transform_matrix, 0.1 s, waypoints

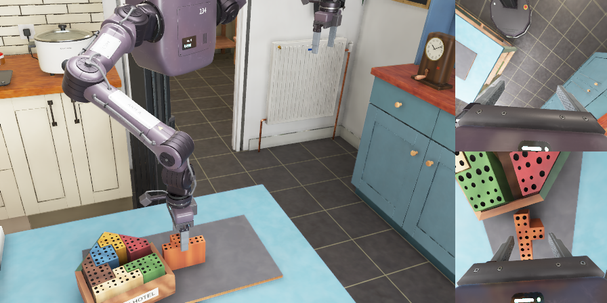R 452 -415 103, 0 0 -100, -86 51 0, 72. L 466 301 496, 0 0 -100, 0 100 0, 110. Camera 1060 -1015 869, -52 69 -50, 79 62 3
right matrix: -0.514 -0.858 -0.001 0.452 -0.858 0.514 0.001 -0.415 0.000 0.001 -1.000 0.103; gripper: 0.072
left matrix: -1.000 0.000 -0.001 0.466 0.000 1.000 0.000 0.301 0.001 0.000 -1.000 0.496; gripper: 0.110

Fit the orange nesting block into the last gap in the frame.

right matrix: -0.510 -0.860 0.006 0.452 -0.860 0.510 0.001 -0.416 -0.004 -0.004 -1.000 0.099; gripper: 0.046
left matrix: -1.000 -0.008 -0.001 0.466 -0.008 1.000 -0.002 0.301 0.001 -0.002 -1.000 0.496
